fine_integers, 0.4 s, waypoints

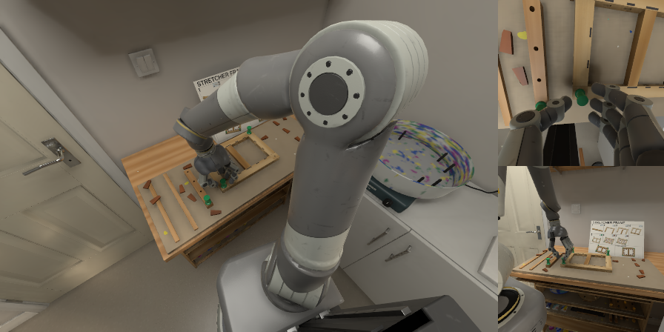R 444 83 89, 5 -15 -99, 28 -95 16, 31, tips 0 -28 175, 30 26 178, 0 26 178, -30 26 178. Camera 11 130 690, 59 -22 -78, -35 -94 0
44432,8286,8917,29517,4202,343,3140,0,-2838,17550,3034,2625,17773,0,2632,17813,-3034,2589,17780

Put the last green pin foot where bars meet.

41350,12625,11343,30129,4289,206,3513,0,-3038,17550,3034,2733,17770,0,2833,17813,-3034,2887,17780
